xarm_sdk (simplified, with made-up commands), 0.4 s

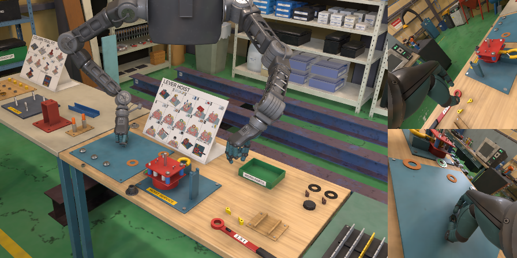R 176 -287 -4, 0 2 -100, 100 -8 0, 16, tips 17 25 106, 17 69 107, 6 43 74, -10 41 66. L 667 165 215, -1 0 -100, -32 95 1, 17, tips 15 -25 125, 15 -70 125, 6 -43 74, -10 -40 66. Base. Camera 1833 -68 947, -88 6 -46, 6 100 2
right.set_servo_cartesian([176.3, -287.4, -4.2, -179.8, -0.9, 85.6])
right.set_gripper_position(140)
right.move_thumb(16.8, 25.2, 106.3)
right.move_index(17.3, 68.5, 107.5)
right.move_middle(6.0, 43.5, 74.1)
right.move_ring(-9.8, 40.5, 65.6)
left.set_servo_cartesian([667.4, 164.9, 214.8, 179.7, -0.3, -161.3])
left.set_gripper_position(147)
left.move_thumb(15.2, -24.8, 124.5)
left.move_index(15.4, -69.5, 125.4)
left.move_middle(6.0, -43.3, 74.3)
left.move_ring(-10.0, -39.9, 65.8)
base.move(0.0, 0.0, 0.0)

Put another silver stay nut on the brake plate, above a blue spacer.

right.set_servo_cartesian([176.0, -287.3, -3.8, -179.8, -0.8, 85.7])
right.set_gripper_position(95)
right.move_thumb(17.3, 29.2, 106.3)
right.move_index(17.8, 64.2, 107.8)
right.move_middle(6.0, 43.5, 74.2)
right.move_ring(-9.6, 40.6, 64.9)
left.set_servo_cartesian([667.3, 165.0, 214.6, 179.7, -0.3, -161.3])
left.move_thumb(15.1, -25.0, 124.5)
left.move_index(15.1, -68.9, 125.4)
left.move_middle(5.9, -43.5, 73.9)
left.move_ring(-10.0, -40.0, 65.7)
